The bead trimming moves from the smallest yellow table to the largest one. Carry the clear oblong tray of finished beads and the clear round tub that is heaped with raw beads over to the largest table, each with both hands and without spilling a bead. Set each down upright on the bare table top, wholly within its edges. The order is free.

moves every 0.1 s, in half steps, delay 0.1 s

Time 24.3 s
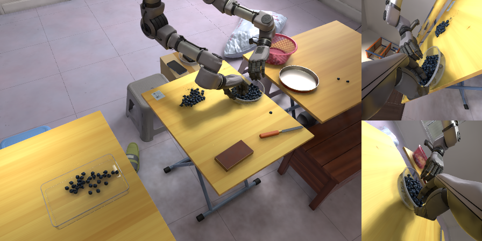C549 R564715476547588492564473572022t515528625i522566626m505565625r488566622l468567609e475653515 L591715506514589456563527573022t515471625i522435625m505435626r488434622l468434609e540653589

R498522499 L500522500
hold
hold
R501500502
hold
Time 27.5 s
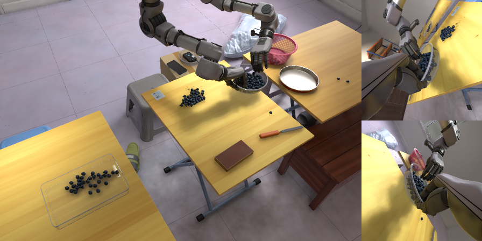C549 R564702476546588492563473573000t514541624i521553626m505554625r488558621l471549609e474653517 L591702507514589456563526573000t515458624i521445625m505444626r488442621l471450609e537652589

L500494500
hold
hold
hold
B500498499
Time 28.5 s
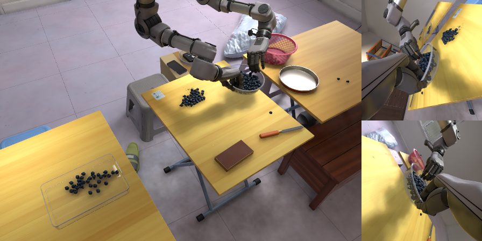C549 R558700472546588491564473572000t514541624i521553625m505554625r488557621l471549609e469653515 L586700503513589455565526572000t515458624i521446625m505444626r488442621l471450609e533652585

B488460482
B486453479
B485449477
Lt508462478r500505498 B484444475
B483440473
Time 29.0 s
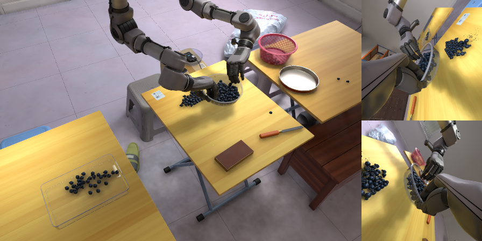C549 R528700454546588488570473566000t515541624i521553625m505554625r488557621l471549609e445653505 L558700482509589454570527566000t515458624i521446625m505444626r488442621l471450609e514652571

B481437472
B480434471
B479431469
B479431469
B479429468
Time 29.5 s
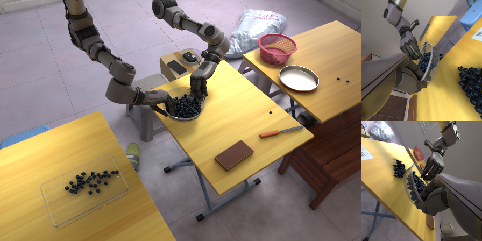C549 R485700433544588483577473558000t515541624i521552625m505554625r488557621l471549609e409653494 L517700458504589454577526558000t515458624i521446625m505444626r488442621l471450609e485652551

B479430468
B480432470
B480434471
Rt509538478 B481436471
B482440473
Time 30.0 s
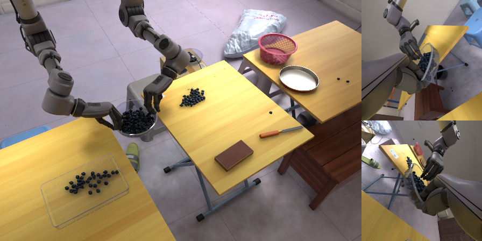C549 R441700418542588478582473550000t515541624i521552625m505554625r488557621l471549609e368653485 L476700439500589454583526550000t515458624i521446625m505444626r488442621l471450609e450652534

B483442474
L500498500498498501500 B484447476
B486453479
B488458481
L506500500500500500500 B490464484
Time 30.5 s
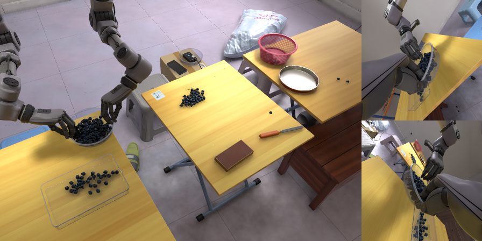C549 R401700409540588474587473542000t515541624i521552625m505554625r488557621l471549609e335653482 L438700427495588453587527542000t515458624i521446625m505444626r488442621l471450609e421652523

L502500499 B492471487
B493478490
B495485493
B498492496
hold
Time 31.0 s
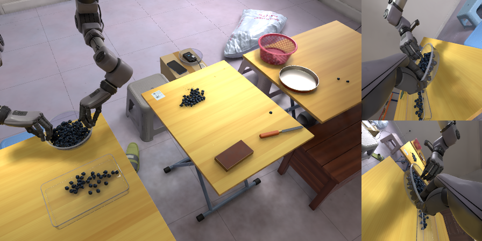C549 R381700406538588473589473538000t515541624i521552625m505554625r488557621l471549609e319653482 L419700422493588453589527538000t515458624i521446625m505444626r488442621l471450609e407652519

R504498499
hold
hold
hold
hold
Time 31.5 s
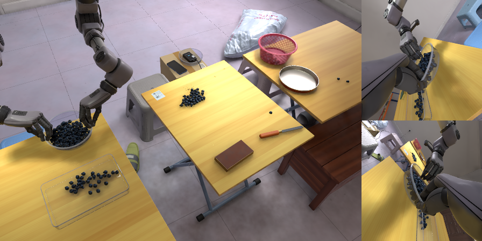C549 R381700406538588473589473538000t515541624i521552625m505554625r488557621l471549609e319653482 L419700422493588453589527538000t515458624i521446625m505444626r488442621l471450609e406652519

hold
hold
R500502500 L500502500
R499510498 L500510500
R500520500 L500520500
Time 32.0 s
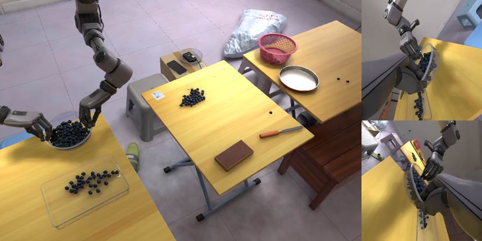C549 R381700405538588473589473538000t515541624i521552625m505554625r488557621l471549609e319653482 L419700422493588453589527538000t515458624i521446625m505444626r488442621l471450609e406652519

R500536500 L500536500
R500548500 L500548500
R500552500 L500554500
R500552500 L500552500
R500542500 L500540500
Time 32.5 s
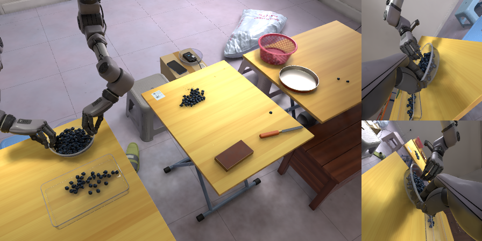C549 R381712405538588473589473538000t515541624i521552625m505554625r488557621l471549609e319653480 L419712421493588453589527538000t515458624i521446625m505444626r488442621l471450609e409653518

R500528500 L500528500
R500514500t507537478i498476487m500487492r500496499 L500514500
hold
hold
hold
R500502500 L500502500
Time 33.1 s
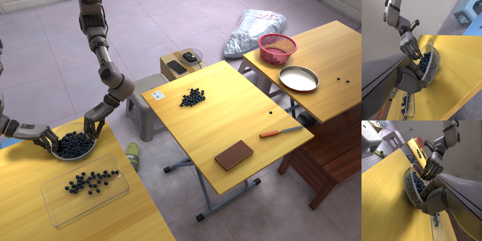C549 R381717405539588472589473538000t515541624i521552625m505554625r488557621l471549609e319653478 L419717422493588453589527538000t515458624i521446625m505444626r488442621l471450609e411653517

R500506500 L500506500
R500510500 L499510498
R500512500 L499512498
R499512498 L500512500
R500498500 L500498500
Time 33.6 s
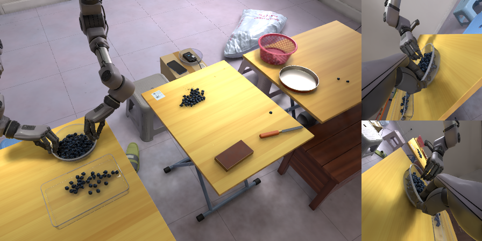C549 R381719405539588472589473538000t515541624i521552625m505554624r488557621l471549609e319653478 L419719421493588453589527537000t515458624i521446625m505445626r488441621l471450609e411653517

hold
hold
hold
hold
hold
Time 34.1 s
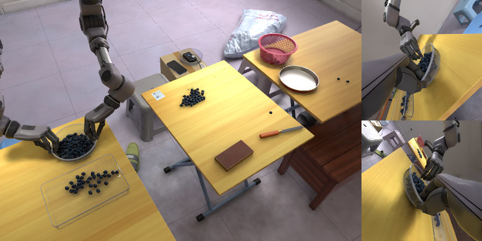C549 R381719405539588472589473538000t515541624i521552625m505554624r488557621l471549609e319653478 L419719421493588453589527537000t515458624i521446625m505445626r488441621l471450609e411653517

Rt507531484i498481491m500490495 Lt507469484i499517492m500512494r500505498
Rt502513495i499493497m500496498r500499500 Lt503487495i499507497m500505498r500502499
Rt500499500i500501500m500501500r500501500 Lt500501500i500499500m500499500r500499500
Rl500501500 Ll500499500
Ri500501500r500501500l500502500 Li500499500m500499500r500498500l500498500
Rt500500499m500501500r500501500 Lt500500499
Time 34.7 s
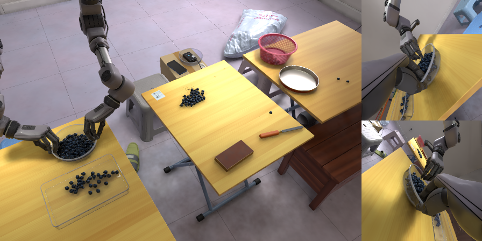C549 R381719405538588472589473538002t515538624i521554626m505556625r488558621l471550609e319653478 L419719421493588453589527538002t515461624i521444625m505443626r488441621l471449609e411653517

Rt500499500i500502500m500503500r500503500l499503500 Lt500502499i500498499m500498499r500497500l499497500
Rt500494500i501507500m500507500r499507500l499507500 Lt500507499i501494499m500494499r499494500l499495500
Rt500491500i501510500m500508500r499510500l498511500 Lt500511500i501490500m500491499r499491501l497487500
Rt500493500i501508500r499506500l498508500 Lt500508501i501493501m500494500l498490500
Rr500501500l499506500 Li500497501m500498500r500497500l498492500
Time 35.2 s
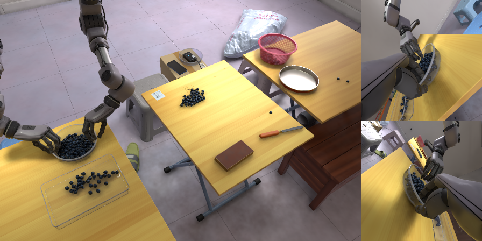C549 R381719405538588472589473538016t515531624i522562626m505563625r487567621l469559609e319653478 L419719421493588453589527538018t515469624i522436625m505436625r487432621l469439610e411653517

Rr500498500l499505500 Lm500501500
R500496500t501499500 L500496500t500501500m500500501l499498500
R500470500i500501499m500501500l499503500 L501470502m500499500r500501500
R500436500t500498500l500502500 L501436502i500499500l500499500
R496414501t500495500i500505500m500505500r500504500l499505500 L501414504t500504500i500496500m500496500r500497500l499496500
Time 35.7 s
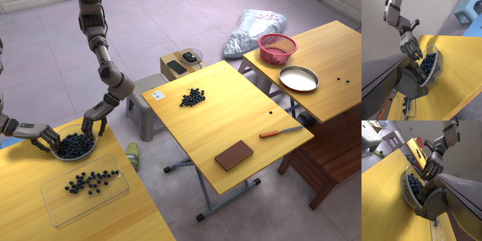C549 R381714405538588472589473538021t515529624i522565625m505565625r488566621l468566609e319653479 L419714422493588453589527538022t515472624i522435625m505434626r487432621l468434609e410653518

R492404502t500492500i501508500m500508500r499507500l498507500 L504406505t500507500i501492500m500493500r499494500l498493500
R483410505t500490500i501510500m500510500r499510500l498510500 L508410514t500510500i501490500m500490500r499491500l498490500
R473426507t500489500i501511500m500511500r499511500l498510500 L515424523t501511500i501489500m500489500r499490500l498490500
R465444510t500490500i501509500m500509500r499509500l498508500 L517444531t501510500i501491500m500490500r499491500l498492500
R463462510l499505500 L518462535m500494500l499494500
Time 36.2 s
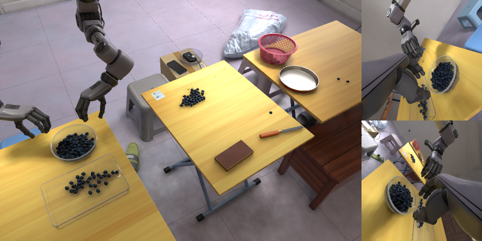C549 R377692407538588472589473537046t515516624i523578625m505578625r486578621l465578610e315653484 L422691425493588453589527538046t515483624i523423626m505422626r486421621l465422610e406652522

R463480510 L517480533r500498500
R465488510 L519488530i500499500
R473496507l500501500 L515496523
R482500503 L511498516
R490500501 L507500509
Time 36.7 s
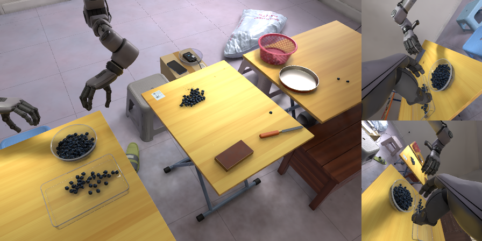C549 R368687409538588472589473537055t515512624i524581625m505582625r486582621l465582610e302651485 L426687433493588453589527538055t515488624i524419626m505418626r486417621l464417610e412652531

hold
R500500500
hold
hold
hold
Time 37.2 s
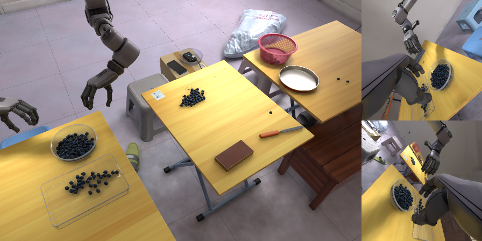C549 R368687409538588472589473538055t515512624i524581625m505582625r486582621l465582610e299651485 L426687434493588453589527538055t515488624i524419626m505418626r486417621l464417610e414652533

hold
hold
hold
hold
hold
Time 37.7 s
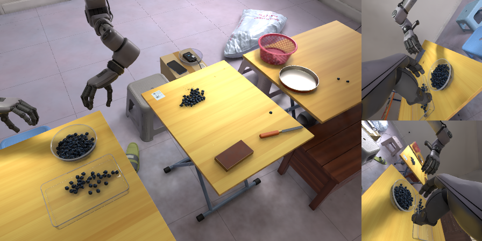C549 R368687409538588472589473538055t515512624i524581625m505582625r486582621l465582610e300651485 L426687434493588453589527538055t515488624i524419626m505418626r486417621l464417610e414652533

done
